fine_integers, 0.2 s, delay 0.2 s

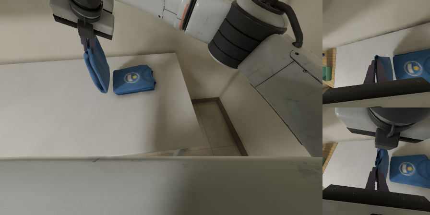R 543 270 1041, 37 52 -77, 23 -86 -47, 7. L 660 297 1047, 25 52 -82, 22 -85 -47, 7. Base. Head 0 58. Camera 139 0 1268, 53 0 -85, 0 -100 0
54291,26979,104129,-25426,-1685,-5739,674,66011,29711,104663,-25757,-2058,-4193,686,0,0,0,-2,10108

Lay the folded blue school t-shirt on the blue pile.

54581,26604,102555,-25405,-1687,-5753,627,66291,29319,103035,-25746,-2054,-4196,646,-7,0,0,-5,10107
